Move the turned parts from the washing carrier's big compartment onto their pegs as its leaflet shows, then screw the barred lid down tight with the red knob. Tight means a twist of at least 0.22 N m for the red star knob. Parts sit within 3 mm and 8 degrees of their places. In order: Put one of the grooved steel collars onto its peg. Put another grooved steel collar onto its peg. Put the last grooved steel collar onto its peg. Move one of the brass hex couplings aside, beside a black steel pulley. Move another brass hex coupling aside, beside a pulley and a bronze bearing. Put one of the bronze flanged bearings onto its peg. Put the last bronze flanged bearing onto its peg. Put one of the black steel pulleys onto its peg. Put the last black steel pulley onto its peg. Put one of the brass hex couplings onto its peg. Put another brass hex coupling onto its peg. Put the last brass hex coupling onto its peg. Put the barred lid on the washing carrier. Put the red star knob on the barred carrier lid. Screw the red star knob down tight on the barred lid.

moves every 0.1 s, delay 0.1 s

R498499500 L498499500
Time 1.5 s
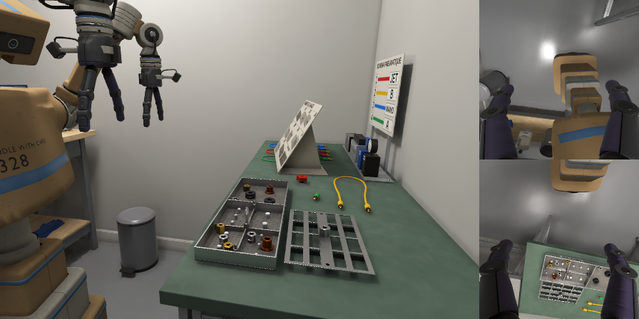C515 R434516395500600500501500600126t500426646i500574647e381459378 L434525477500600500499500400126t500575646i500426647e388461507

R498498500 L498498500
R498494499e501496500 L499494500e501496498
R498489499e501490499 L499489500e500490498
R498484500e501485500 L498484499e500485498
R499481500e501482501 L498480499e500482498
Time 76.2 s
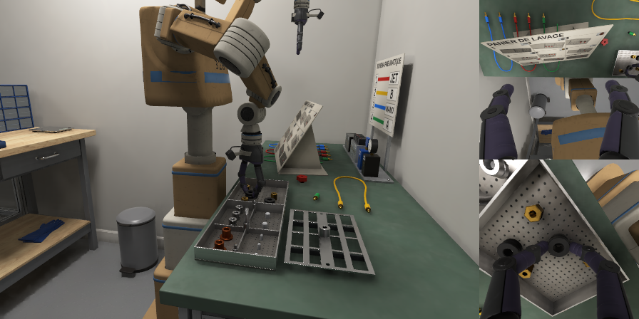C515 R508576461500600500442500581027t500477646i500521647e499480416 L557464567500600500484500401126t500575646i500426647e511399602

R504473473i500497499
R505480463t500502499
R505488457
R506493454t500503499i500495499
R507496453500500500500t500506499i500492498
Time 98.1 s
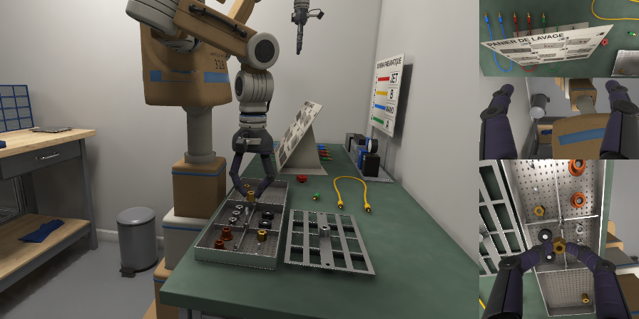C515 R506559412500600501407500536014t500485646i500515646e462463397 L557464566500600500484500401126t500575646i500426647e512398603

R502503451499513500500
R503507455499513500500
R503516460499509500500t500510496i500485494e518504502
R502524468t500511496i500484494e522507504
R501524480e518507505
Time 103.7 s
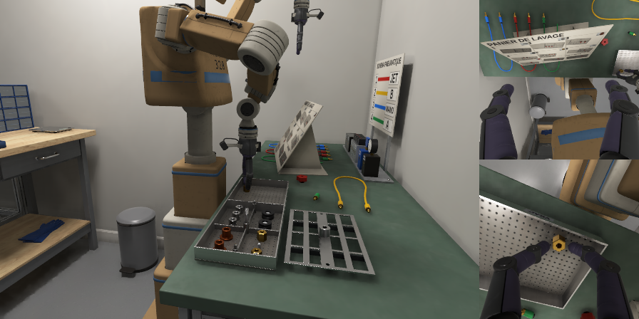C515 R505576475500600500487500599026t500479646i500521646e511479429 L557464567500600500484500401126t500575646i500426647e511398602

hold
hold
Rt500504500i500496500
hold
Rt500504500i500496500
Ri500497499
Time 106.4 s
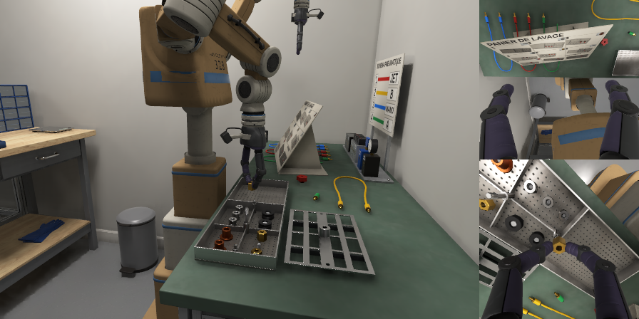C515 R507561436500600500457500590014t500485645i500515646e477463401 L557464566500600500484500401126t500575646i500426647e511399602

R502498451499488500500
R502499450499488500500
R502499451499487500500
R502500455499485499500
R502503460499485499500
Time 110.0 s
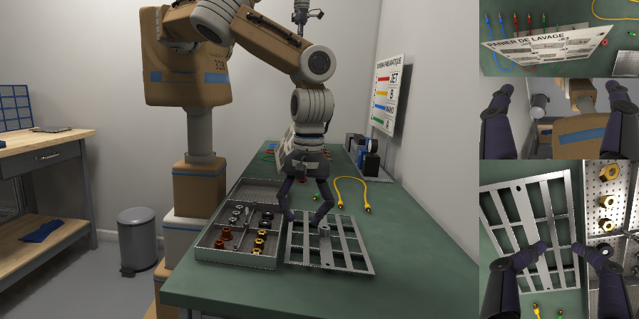C515 R533567397500600501408500540034t500475646i500525646e488466406 L558464566500600500484500401126t500575646i500426647e511399603

R528498510500488499500
R517498506500493499500
R507498503
hold
hold
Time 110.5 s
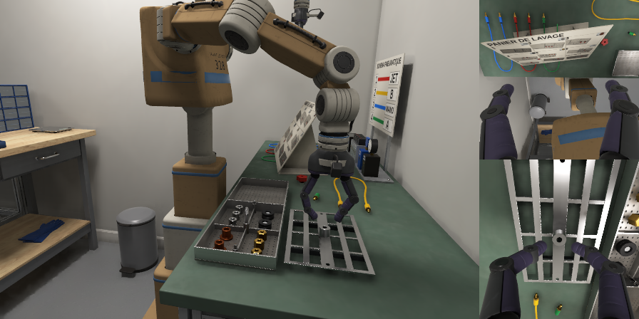C515 R547567401500600501402500521034t500475646i500525646e501468416 L557464567500600500484500401126t500575646i500426647e511399603

hold
R499498502
R499498502500499500500
R499503502
R499511501499500500500
R498517501
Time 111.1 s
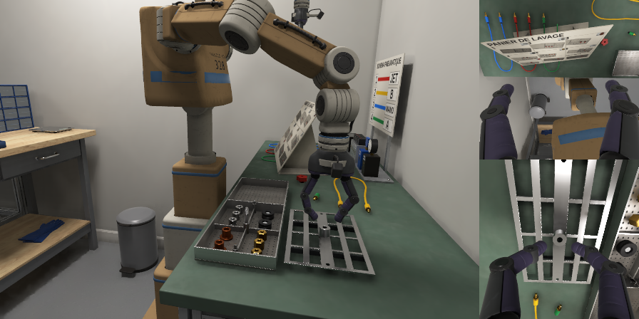C515 R547568401500600501402500520034t500475646i500525646e501469416 L557464567500600500484500401126t500575646i500426647e511399603

R498516502
R499511502
hold
R498499501
R498498501
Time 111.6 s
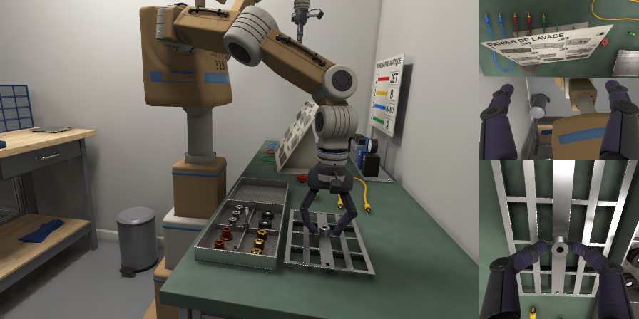C515 R547575401500600500402500521034t500475646i500525646e503474419 L557464566500600500484500401126t500575646i500426647e511399603

Rt500504500i500495500
hold
Rt500504500i500495500
Rt500504500i500495500
Rt500504500i500495500
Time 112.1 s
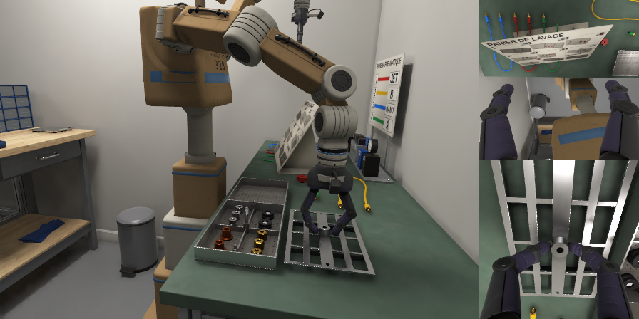C515 R547575401500600500402500521027t500478646i500521646e503474419 L557464567500600500484500401126t500575646i500426647e511399603

Rt500504500i500499500
Rt500504501i500501500
Rt500503499i500492498
Rt500512495i500477491
Rt500520490i500466483
Rt500522488i500464480
Rt500523488i500464480
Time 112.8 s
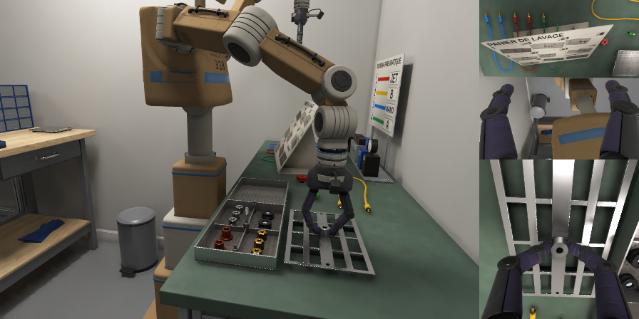C515 R547576401500600500402500521016t500484645i500517646e503474419 L557464566500600500484500401126t500575646i500426647e511399603

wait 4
R498497502
hold
hold
R496486502
R493474502
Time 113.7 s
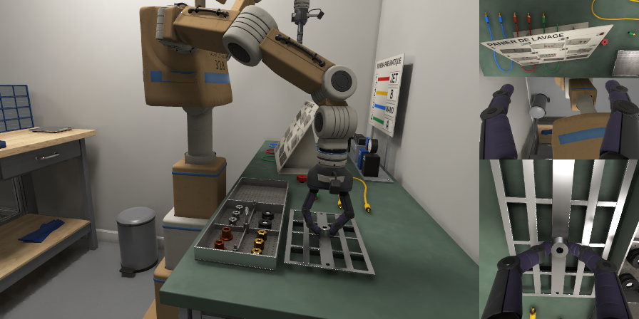C515 R546575401500600500402500521016t500484645i500517646e503474418 L558464566500600500484500401126t500575646i500426647e511399603

R485464503
R474459506e473469475
R461465508e462473474
R452477509
R447487509
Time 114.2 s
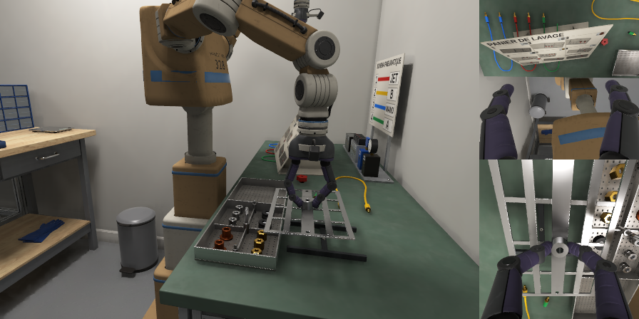C515 R537560402501600499402501521016t500484645i500517646e489461407 L557464566500600500484500401126t500575646i500426647e511398603

R447494509
R448497509
R452498509
R463501507
R476503505
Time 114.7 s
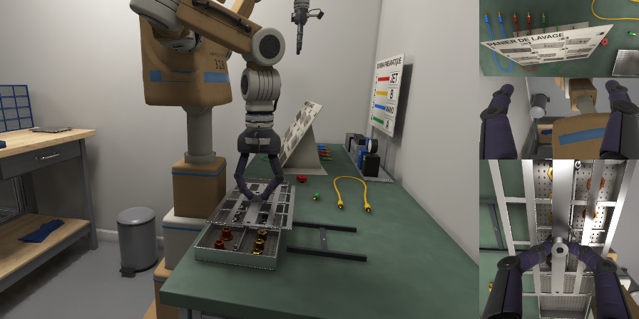C515 R508558407501600499402501521016t500484645i500517646e463461398 L557464566500600500484500401126t500575646i500426647e512398603

R488502503
hold
hold
hold
hold
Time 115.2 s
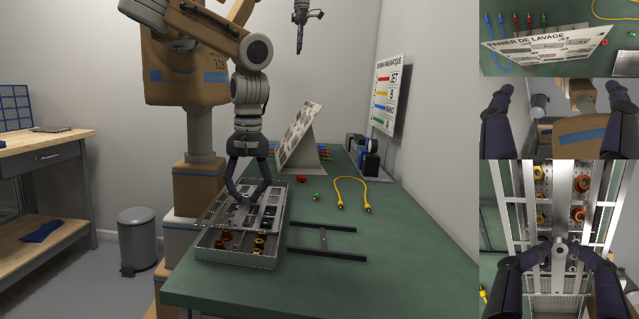C515 R503560408500600500402500521016t500484645i500517646e458462397 L558464566500600500484500401126t500575646i500426647e512398603

hold
R499497501
R500498501
hold
hold
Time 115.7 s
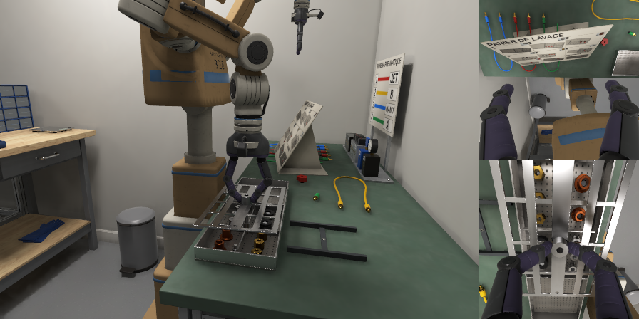C515 R504560407500600500402500521016t500484645i500517646e459462397 L557464566500600500484500401126t500575646i500426647e512398603

hold
R499499501
R499501501
R499503501
R499504501
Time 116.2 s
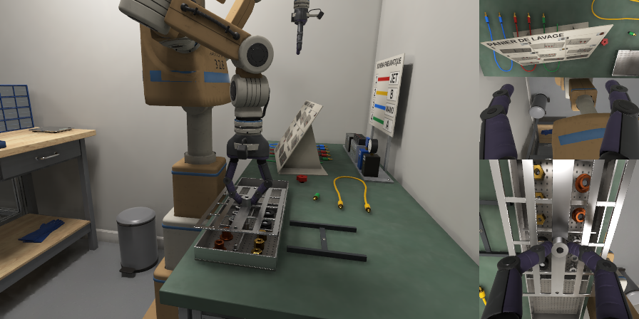C515 R504561407500600500402500521016t500484645i500517646e459463397 L557464566500600500484500401126t500575646i500426647e512398603

R499506502
R499508502
R499509501
R499507501
R499506501
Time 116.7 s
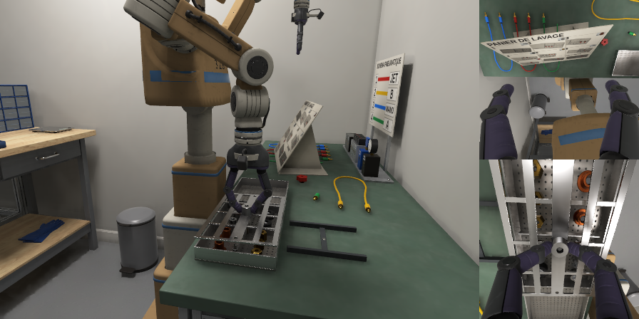C515 R504567407500600500402500521016t500484645i500517646e461464397 L557464566500600500484500401126t500575646i500426647e512398603

R499505501
R498504501
R499504501t500517493i500472487
R499502501t500506498i500490497
Rt500499500i500501500
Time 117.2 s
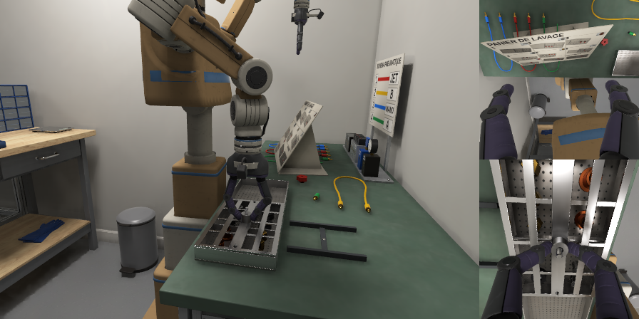C515 R503571407500600500402500521017t500484645i500517646e463465398 L557464567500600500484500401126t500575646i500426647e512398603

Rt500497500i500503500
Rt500496500i500505500
Rt500493500i500507500
Ri500505500
hold
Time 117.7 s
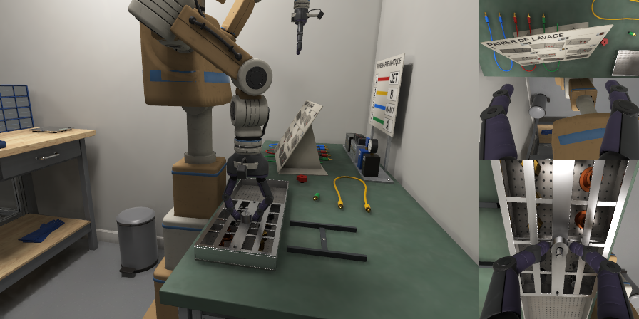C515 R504571407500600500402500521031t500477646i500524647e463465398 L557464567500600500484500401126t500575646i500426647e512398603

hold
hold
R501489505
R503481509500499500500
R507482518500495500500
R512489526500490500500t500494500i500506500
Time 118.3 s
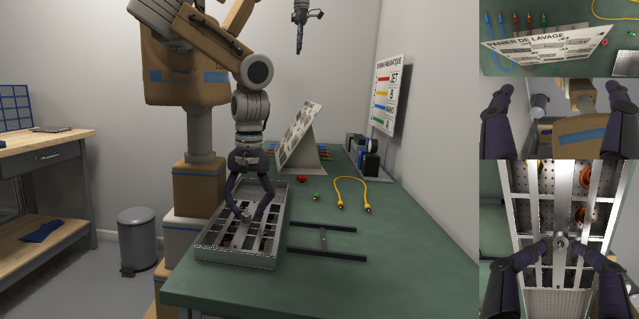C515 R504567409500600500402500520034t500475646i500525647e463464398 L557464566500600500484500401126t500575646i500426647e512398603

R518494536500485500500t500492500i500507500
R522497543500483500500
R524498547500483501500
R524498548501483501500
R524498547501484500500
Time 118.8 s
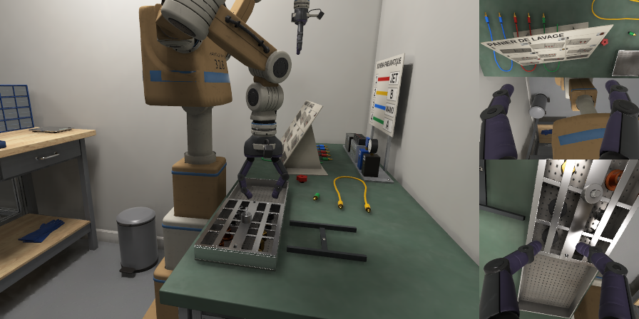C515 R515565428500600499400500494048t500467646i500532647e479464402 L558464567500600500484500401126t500575646i500426647e512398603

R523499547500483499500
R523498547500483499500
R524498548500483500500
R525498548500483500500
R524498546501483500500
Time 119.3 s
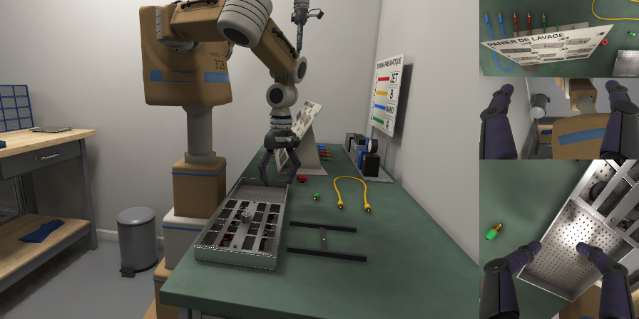C515 R527565450500600500406500466049t500467646i500532647e502466417 L557464567500600500484500401126t500575646i500426647e511398603

R524498547501483500500e531499540
R524498547500483499500
R524498547500483499500
R524498548500483499500
R524499547500483499500
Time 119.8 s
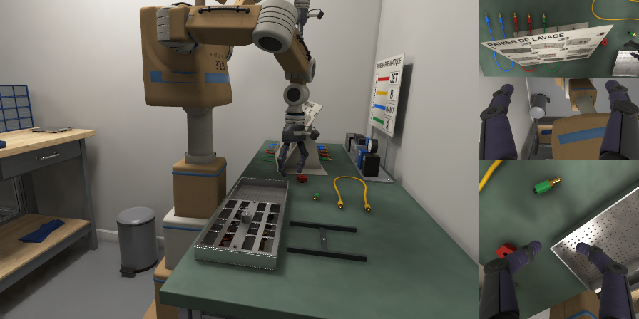C515 R540564475500600500421500439049t500467646i500532647e519466439 L557464567500600500484500401126t500575646i500426647e511399602

R523499545500483500500
R519501538500485500500
R515504530500488499500
R509510518501493499500
R504513509
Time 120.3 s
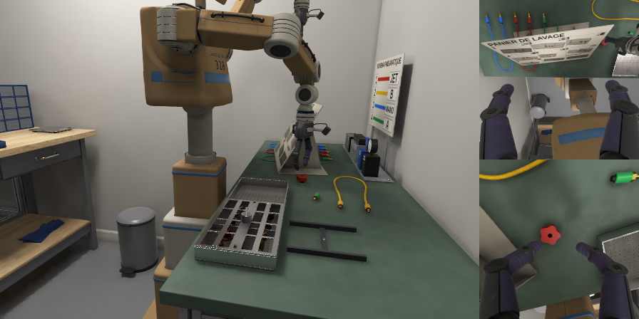C515 R553566499499600500444499417049t500467646i500532647e525468463 L558464567500600500484500401126t500575646i500426647e511399602

R500509503500500499500
hold
hold
hold
hold
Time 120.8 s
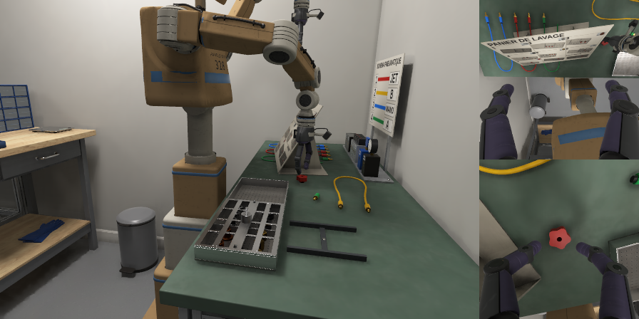C515 R555570502500600500446500416049t500467646i500532647e525471467 L557464567500600500484500401126t500575646i500426647e511399602

hold
R499499498
hold
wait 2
R498507500
R498515500
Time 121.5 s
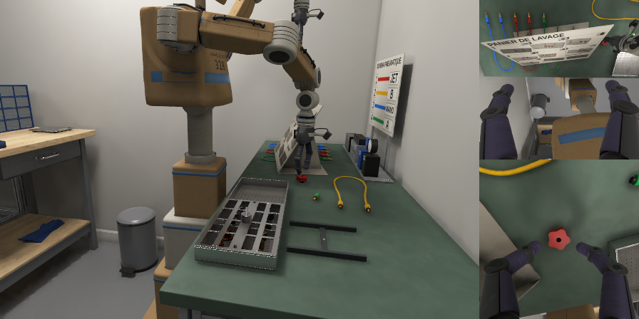C515 R555570501500600500446500416049t500467646i500532647e525471466 L558464567500600500484500401126t500575646i500426647e511399602

R498517500
R499515500
R499509499
hold
R498499500
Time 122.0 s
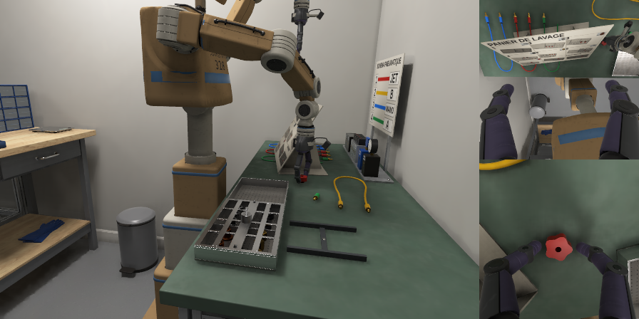C515 R555578501499600500446500416049t500467646i500532647e524476469 L558464567500600500484500401126t500575646i500426647e511399602

Rt500506500i500493499
Rt500503500i500498499
Rt500507499i500489498
Rt500504500i500496500
Rt500504501i500496501
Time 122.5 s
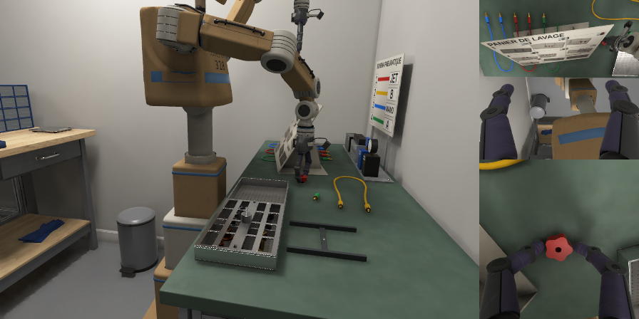C515 R555578501500600500446500416039t500471646i500527646e524477469 L557464567500600500484500401126t500575646i500426647e511399602

Rt500502500i500496500
Rt500512496i500482494
Rt500521492i500469487
Rt500523491i500466484
Rt500525490i500465483
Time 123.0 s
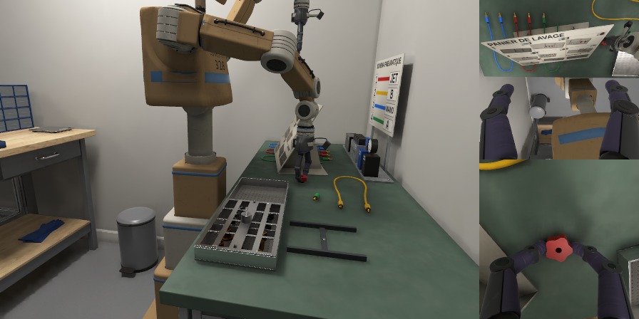C515 R555578501500600500446500416031t500475645i500522646e524477469 L558464567500600500484500401126t500575646i500426647e511399602

Rt500519493i500473489
Rt500512496i500483494
Rt500511497i500484495
R499497500
R498488499
R496477496
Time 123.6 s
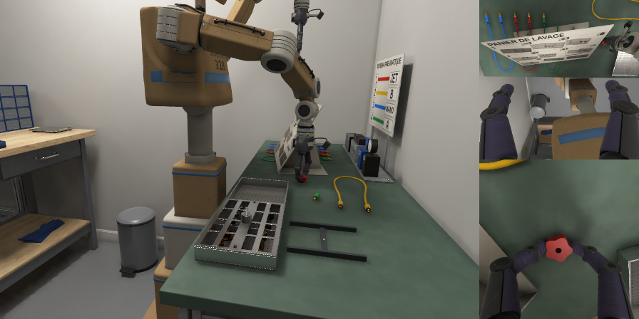C515 R555578501500600500446500416031t500475646i500523646e524476469 L557464567500600500484500401126t500575646i500426647e511399602

R492468487
R487464479t500513496i500482494
R482468469500498500500t500515495i500478492
R478474461500494500500t500518494i500475490
R476483458500490501500t500520493i500472488e488482457
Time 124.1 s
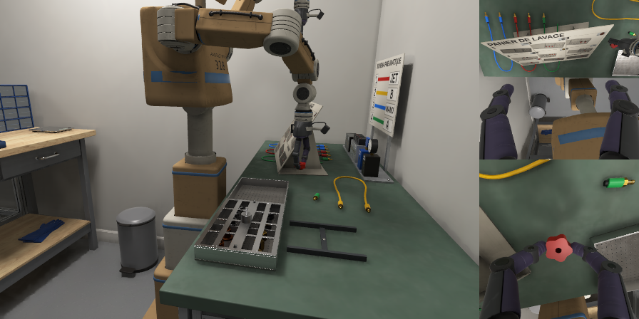C515 R550563493501600500447501415031t500475646i500523646e524465454 L558464567500600500484500401126t500575646i500426647e511399602

R475490456500486501500t500522492i500468486e484485458
R475495456500486501500t500524490i500465483
R474497455500489501500t500522492i500469486
R474498454500490501500t500519493i500472488
R474499454499490501500t500516494i500476490
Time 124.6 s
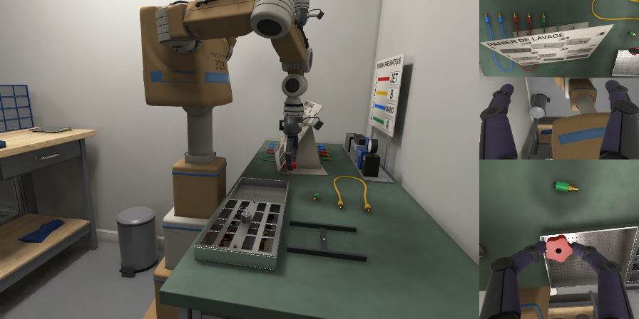C515 R538558469501600501466501406030t500476646i500522646e514458430 L557464567500600500484500401126t500575646i500426647e511399603

R474498455499491501500t500510497i500484495
R474498456500491500500
R474499456500490500500t500511497e461504468
R475499456499490500500t500514496i500480493e459507471
R475499455499491501500t500517495i500477491e457510474
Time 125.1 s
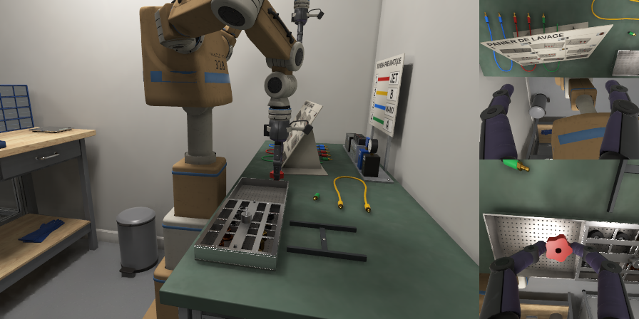C515 R525558447501600501482501402031t500475646i500523646e495458410 L557464567500600500484500401126t500575646i500426647e511399602

R474498455500491501500t500514496i500480493e455507478
R474498455500490500500t500516495i500477491
R475498456499490500500t500518493i500474489
R476499459499490500500t500520492i500471487
R479500463499491500500t500522492i500469486
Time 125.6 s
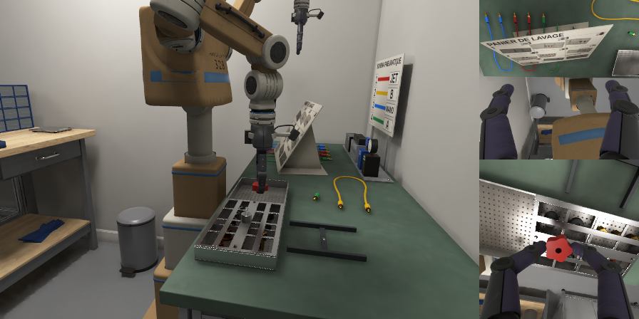C515 R511558420500600501501501400030t500475646i500522646e470461399 L557464566500600500485500401126t500575646i500426647e511398603

R483502472499493500500t500523491i500467484
R489504482t500520493i500470487
R495503492t500513495i500479492
Rt500509497i500485495
hold
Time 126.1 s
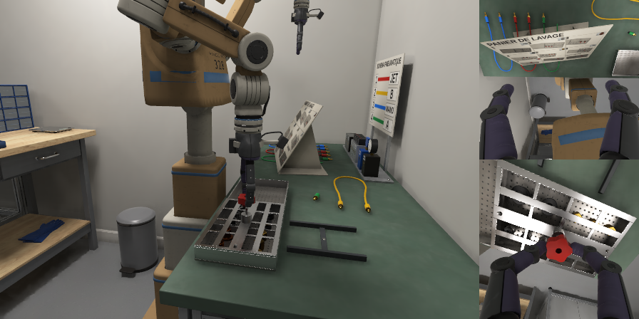C515 R504560407500600501511501401030t500476646i500522646e459463397 L557464566500600500484500401126t500575646i500426647e512399603

Rt500511497i500484495
hold
hold
R499498502
R499498503
hold
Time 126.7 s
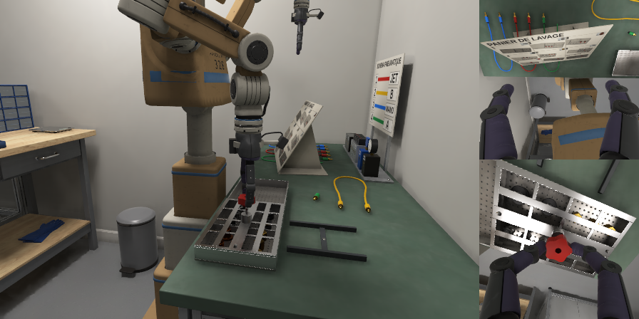C515 R504560407500600500511500401031t500475646i500522646e459463397 L557464566500600500484500401126t500575646i500426647e511399603

hold
hold
R500499501
R501500501
hold
R499499502
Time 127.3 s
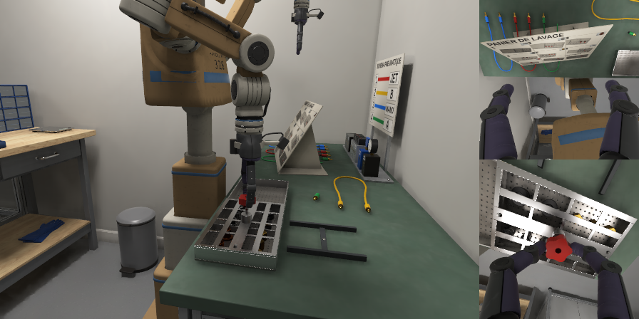C515 R504560407500600500511500401031t500475646i500522646e459463397 L557464567500600500484500401126t500575646i500426647e511399603

hold
hold
R499500501
R499501501
R499502501
R500501501
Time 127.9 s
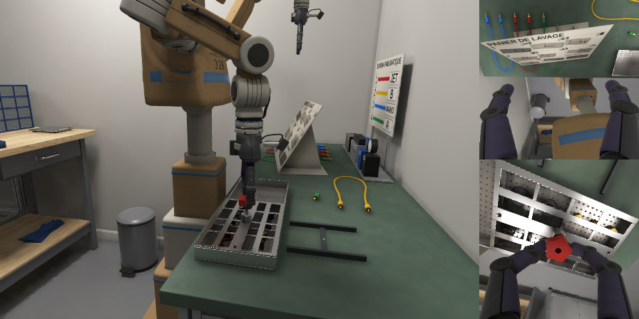C515 R504561407500600500511500401031t500475646i500522646e460463397 L557464567500600500484500401126t500575646i500426647e511399603

R499500501
hold
hold
hold
R499500502
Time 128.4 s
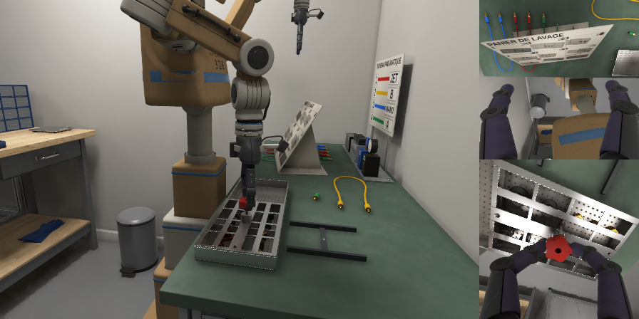C515 R504562407500600500511500401031t500475646i500522646e460463397 L557464567500600500484500401126t500575646i500426647e511399603

R499502502
R499502501
R500502501500504500500
R500500501500522500500
R499499502500541500500
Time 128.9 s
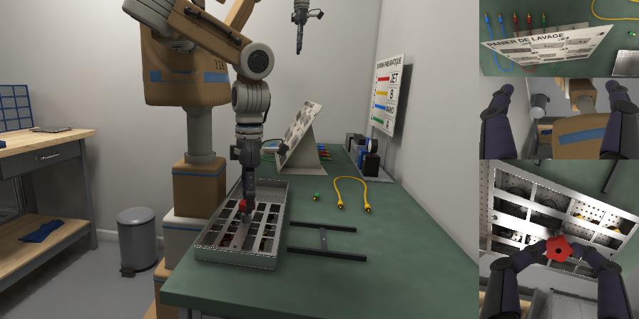C515 R504564407500600500505500400031t500475646i500523646e461463397 L557464566500600500484500401126t500575646i500426647e511399603

R499499502500550500500t500514496i500480493
R499498502500553500500t500516495i500476491
R500498502500554500500t500518494i500472489
R500499502500552499500t500519493i500469487
R500499502500552499500t500521492i500467485
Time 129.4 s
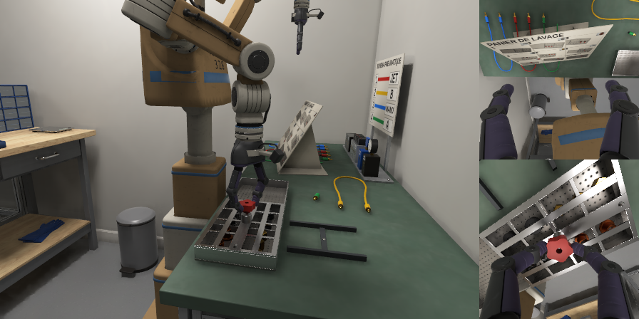C515 R504564407500600500429500430030t500476646i500523646e460464397 L557464566500600500484500401126t500575646i500426647e512399603

R500498502500554500500i500466484
R500498503500554500500t500520492i500468485
R501499503500553500500i500468486
R501498503500553499500
R501498503500552499500t500519493i500469486e503497499
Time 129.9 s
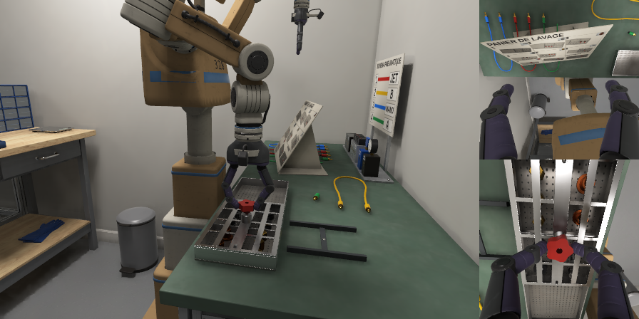C515 R503564407499600500404499528030t500477645i500523646e460465397 L557464566500600500484500401126t500575646i500426647e512399603

R502498503500553499500
R502498503500553500500
R502498502500554500500
R503498502500553499500
R503498502500552499500
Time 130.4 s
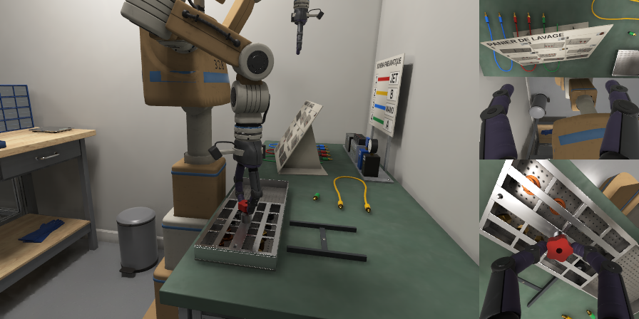C515 R503564407499600500461500592030t500477646i500523646e460465397 L557464567500600500484500401126t500575646i500426647e512399603

R503498501500553499500
R503499501500553499500i500468485
R503498501499553499500
R503498500499552499500
R503499500500554499500
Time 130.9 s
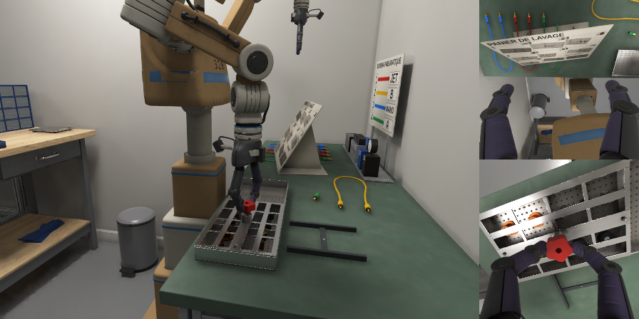C515 R503564408499600500562501579030t500476646i500523646e460466397 L557464567500600500484500401126t500575646i500426647e512399602

R502498499500553499500t500521491i500468485
R502498499500552499500
R501498499499553500500t500523491i500467484e504499500
R501498499499554500500t500524491i500466484
R500498499500553499500t500524490
